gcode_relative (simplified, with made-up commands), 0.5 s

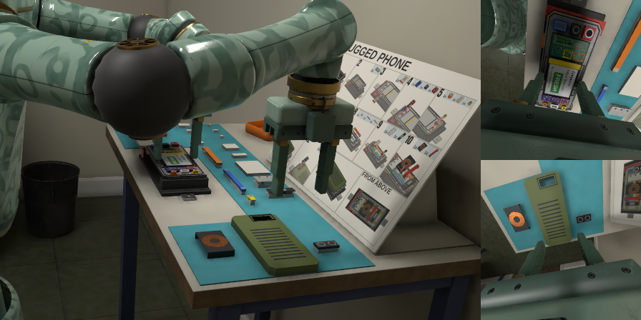R 530 -378 110, 1 0 -100, 100 0 1, 57. L 436 -58 49, 0 0 -100, 100 2 0, 58. Base. Camera 167 -1055 403, 35 88 -33, 94 -34 10

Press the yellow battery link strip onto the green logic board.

T1 G91 G1 X4.2 Y99.0 Z-29.2 A-0.1 B0.1 C0.2 S26.4
T2 G91 G1 X14.6 Y77.5 Z30.4 A0.0 B0.1 C18.2 S57.8
